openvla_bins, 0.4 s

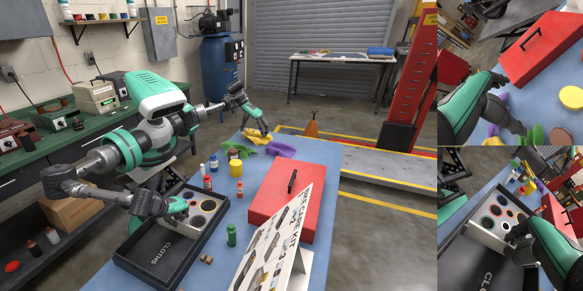R -144 262 787, 11 85 51, 50 -49 71, 1, tips 14 38 124, 25 53 125, 6 54 125, -10 43 56, -22 42 51. L 160 -65 1077, 5 87 49, -82 -24 51, 96, tips 15 12 123, 21 -106 124, 4 -106 125, -13 -107 122, -28 -104 102. Base. Camera 663, -5 -87 -49

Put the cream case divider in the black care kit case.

128 128 128 128 128 128 9 126 111 135 130 137 131 129 138 133 128 128 128 128 128 128 128 128 128 128 128 128 255 128 128 128 128 128 128 128 128 128 128 128 128 128 128 128 128 128 128
